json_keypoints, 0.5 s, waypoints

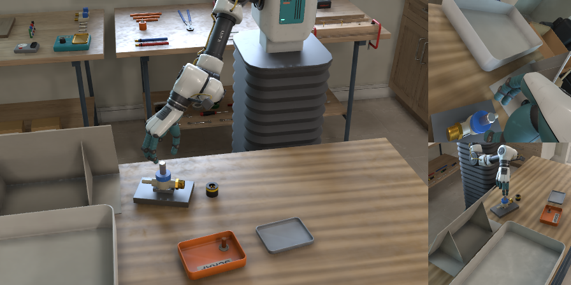R 516 -487 146, 1 -2 -100, 46 -89 3, 49, tips 15 15 124, 24 79 125, 6 79 125, -10 40 66, -21 39 59. Base. Camera 1709 -544 945, -83 14 -54, 17 99 0
{"arm": {"points": [514.6, -484.3, 266.1, 499.9, -456.5, 145.3, 532.0, -517.9, 147.1], "thumb": [14.6, 14.7, 124.4], "index": [23.9, 78.7, 125.1], "middle": [6.2, 79.3, 125.2], "ring": [-9.8, 40.1, 65.6], "little": [-21.5, 39.1, 59.3]}, "base": [0.0, 0.0, 0.000]}

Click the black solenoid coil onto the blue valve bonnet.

{"arm": {"points": [511.2, -412.7, 265.8, 487.7, -426.4, 143.9, 552.7, -448.0, 153.4], "thumb": [14.5, 14.1, 124.5], "index": [23.1, 78.9, 125.0], "middle": [6.3, 79.6, 125.6], "ring": [-9.9, 40.1, 65.7], "little": [-20.9, 39.1, 59.0]}, "base": [0.1, -0.1, 0.000]}
